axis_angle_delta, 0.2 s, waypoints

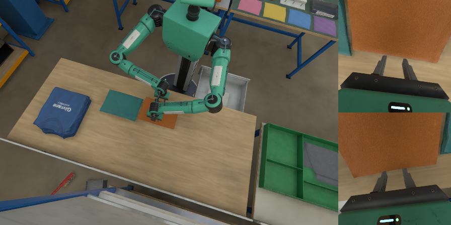R 444 29 870, 0 -1 -100, 25 -97 0, 41. L 612 72 874, 0 0 -100, -25 97 0, 43. Base. Camera 989 307 2123, -36 -13 -93, -50 86 8

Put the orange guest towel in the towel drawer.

right position: 0.3 -0.1 -4.1; rotation: 0.46 -0.84 0.31 0.1
left position: 0.0 0.3 -4.1; rotation: -0.93 -0.32 0.18 0.6
base: 0.0 0.0 -0.1
